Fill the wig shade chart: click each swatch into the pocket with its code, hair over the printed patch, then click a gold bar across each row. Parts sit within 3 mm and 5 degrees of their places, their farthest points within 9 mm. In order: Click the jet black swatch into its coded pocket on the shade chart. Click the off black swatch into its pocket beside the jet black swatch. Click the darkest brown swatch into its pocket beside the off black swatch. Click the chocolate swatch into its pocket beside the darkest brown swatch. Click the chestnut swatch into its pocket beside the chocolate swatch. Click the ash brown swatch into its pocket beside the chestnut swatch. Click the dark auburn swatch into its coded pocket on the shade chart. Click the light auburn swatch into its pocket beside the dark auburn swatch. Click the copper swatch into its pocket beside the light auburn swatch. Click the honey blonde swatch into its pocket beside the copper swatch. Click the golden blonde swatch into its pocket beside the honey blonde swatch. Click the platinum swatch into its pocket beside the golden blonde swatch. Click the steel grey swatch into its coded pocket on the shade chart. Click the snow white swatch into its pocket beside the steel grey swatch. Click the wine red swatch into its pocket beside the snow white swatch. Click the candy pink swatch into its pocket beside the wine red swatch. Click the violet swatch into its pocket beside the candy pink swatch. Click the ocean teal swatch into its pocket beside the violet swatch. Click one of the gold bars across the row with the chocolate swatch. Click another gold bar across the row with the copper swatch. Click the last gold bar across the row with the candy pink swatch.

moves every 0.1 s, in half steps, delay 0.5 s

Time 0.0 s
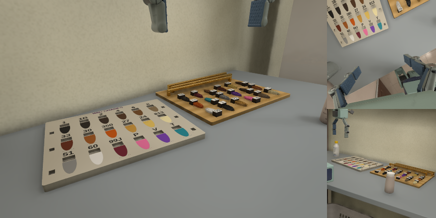C523 R515502320499600501593501537138e585398280

hold
R500506500
R500518500e500518500
R500534500e500536500
R500546500e500544500
R500550500e497542501
R500548500e497542501
R500542500e500542500
R500540500e502540501
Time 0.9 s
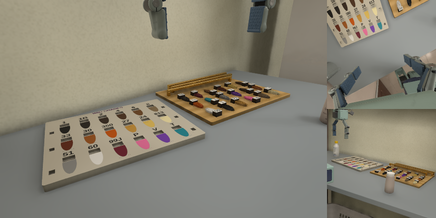C523 R515506320499600500593500537138e585402280

R500538500e502540501
R500530500e504540498
R500514500e505526496
hold
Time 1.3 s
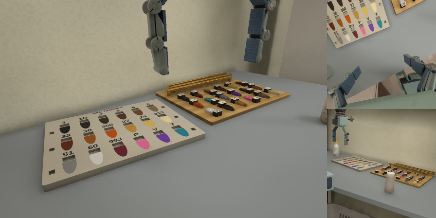C523 R515516320499600500593500537138e585411280

hold
hold
hold
R503502506500500500460
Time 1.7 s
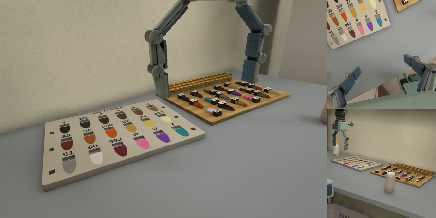C523 R515522320499600501593501537138e585419280

R504504516500500500460
R511506534502498501460
R519510552503496502460
R529514574503496502460
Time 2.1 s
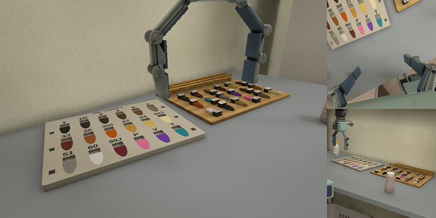C523 R515522320499600501593501537138e585419280

R533518591503494502460
R536520602506494501460
R536518602506494501463
R536518599505494503500
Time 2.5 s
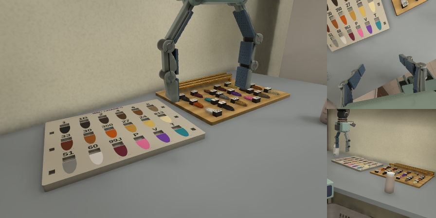C523 R517524327499600502592501539102e585419281

R536520599505494503500
R536518599506494501500
R536518599506494501500
R536518599507494504500
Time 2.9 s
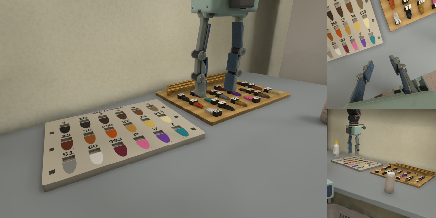C523 R525528348497600505590500543044e582421288

R536520599507494504500
R536520602505494503500
R534522598505494503500
R529522581506496501500
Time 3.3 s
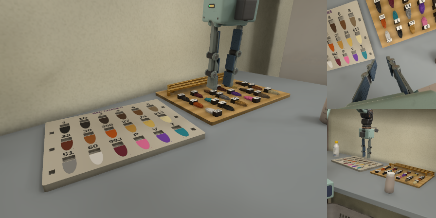C523 R533532370496600508588500547036e580425299

R522520561506498501500
R513516537503498502500
R506514522
R502512508
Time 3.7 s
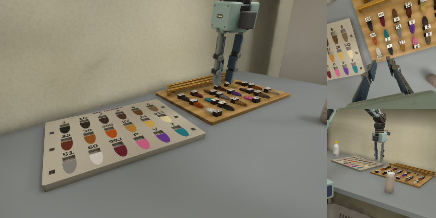C523 R542537394493599511586501552036e580431312

R499506502
R501504498
hold
hold
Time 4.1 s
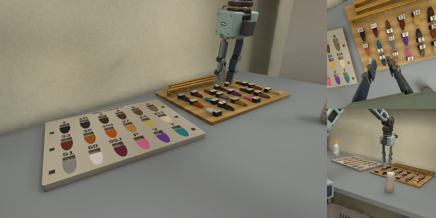C523 R544540401492599512585501553036e580435319

hold
hold
hold
hold
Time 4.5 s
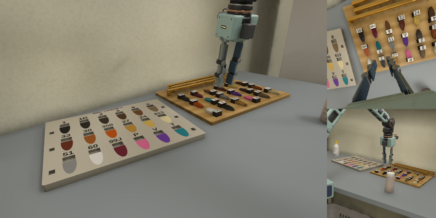C523 R544541402492599513585500553036e580435319

R500502500
R500506500
R498514499503498499500
R498522499
R499532497500500500500
R498538499
R498538499
R498532499
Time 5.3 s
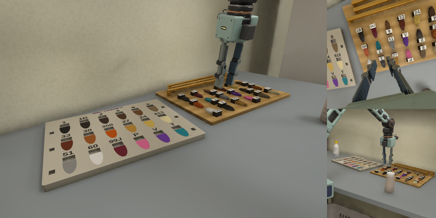C523 R544543402492599514585499553036e579436319

R501522498
R500514500
R500508500
R500504500
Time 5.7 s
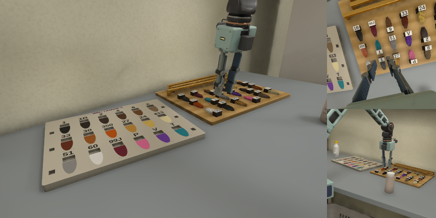C523 R544551401492599514585500553036e578438321

hold
hold
hold
hold
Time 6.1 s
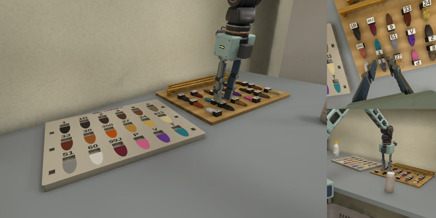C523 R544554401492599514585500553036e578439323

hold
R500506500
R500512500
R500514500
R500514500
R500512500
R500508500
R500504500
